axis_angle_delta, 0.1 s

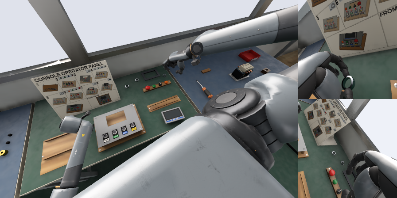R 423 -396 289, 0 0 -100, 91 42 0, 19, tips 17 22 108, 26 70 109, 6 44 75, -13 40 66. L 551 212 37, 1 1 -100, -89 -46 -2, 14, tips 17 -25 107, 26 -66 109, 6 -45 65, -13 -42 58. Base. Head -33 57. Camera 110 -38 715, 45 -29 -84, -54 -84 0

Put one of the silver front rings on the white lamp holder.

right position: -0.1 0.0 0.1; rotation: -0.50 -0.86 -0.04 0.1; gripper: 1.9; thumb: 0.0 0.0 0.0; index: 0.0 0.0 0.0; middle: 0.0 0.0 -0.1; ring: 0.0 0.0 0.0
left position: -5.2 -0.7 1.4; rotation: 0.00 0.00 -1.00 4.0; gripper: 0.9; thumb: 0.0 -0.2 -0.1; index: 0.0 0.5 -0.2; middle: 0.0 0.0 0.0; ring: 0.0 0.1 0.1
base: 0.0 0.0 0.0
head: 0.1 0.0
